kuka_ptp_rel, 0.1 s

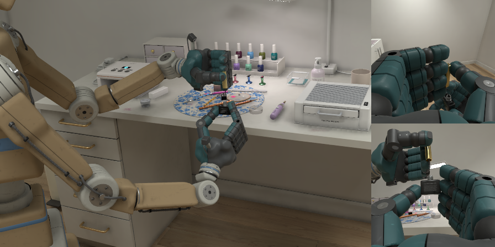R joints 30 -1 48 148 -65 -46, 676 -18 109, 55 58 60, 75 -66 -5, 31, tips 0 -35 180, 43 22 183, 14 22 183, -14 22 183, -43 22 183. L joints 37 14 80 95 -56 27, 708 23 227, 44 -89 6, -90 -44 5, 4, tips 0 45 180, 43 15 161, 14 15 161, -14 15 161, -43 15 161. Torso joints 393. Camera 142 -1369 719, 26 88 -40, 94 -32 -9

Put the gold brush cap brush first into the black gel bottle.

R: GRIP(15.8)
L: PTP_REL {A1 -0.06, A2 -0.06, A3 0.52, A4 -1.06, A5 -0.26, A6 0.75}
L: GRIP(0.0)
